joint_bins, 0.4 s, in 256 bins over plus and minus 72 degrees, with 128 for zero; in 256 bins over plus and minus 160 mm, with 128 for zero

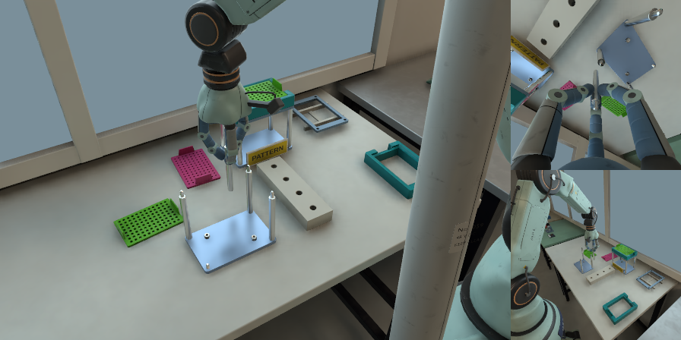R joints -43 22 101 -8 51 -74, 350 331 142, 1 0 -100, -53 85 -1, 6, tips 0 -11 146, 10 6 146, -9 5 146. Torso joints 272. Base. Camera -291 432 634, 75 -18 -64, -25 -97 -2

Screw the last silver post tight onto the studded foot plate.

115 126 135 126 124 60 0 128 128 128 128 127 127 128 128 128 128 128 128 128
